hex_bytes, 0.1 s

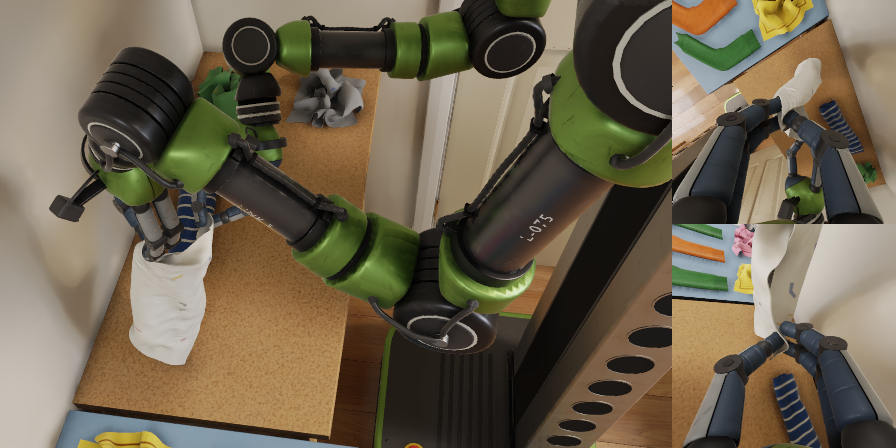R -199 724 518, -55 51 -66, -81 -50 30, 0, tips 0 -7 145, 12 4 148, -12 2 147. L -228 614 407, 1 99 -14, -74 10 67, 0, tips 0 4 146, 12 -6 147, -12 -5 147. Base. Camera 1697, -2 82 57, 100 3 0

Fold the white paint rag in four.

80E8557BC7F47BE74CFFF8008008008008008008008008008137E180F7F87E97E1FFF800800800800800800800800800800800800
